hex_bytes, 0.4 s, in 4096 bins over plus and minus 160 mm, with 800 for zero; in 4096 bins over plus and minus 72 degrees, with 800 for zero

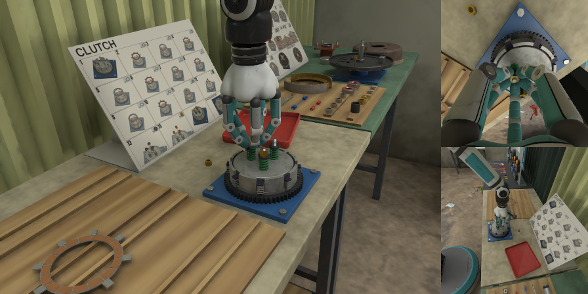R 41 297 609, 0 100 0, 69 0 -73, 12, tips 0 -16 147, 15 -4 147, 8 11 146, -7 10 146, -12 -4 146. Camera 398, -3 45 89, 100 6 0

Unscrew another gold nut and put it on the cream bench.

80C7F3802803802ACAE478007E07F98277FB7F980F8237F97E28217FA7D77FA7FD
